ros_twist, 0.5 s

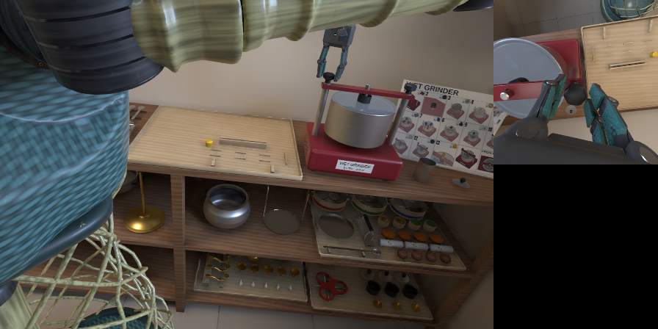R 847 -172 318, 0 0 -100, -21 98 0, 43. Base. Camera -118 -574 581, 69 49 -54, 63 -77 10

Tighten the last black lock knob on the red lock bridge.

twist: {linear: {x: 0.000, y: 0.000, z: 0.002}, angular: {x: 0.00, y: 0.00, z: 0.21}}
gripper: {position: 0.003}
cmd_vel: {linear: {x: 0.000, y: 0.000}, angular: {z: 0.000}}
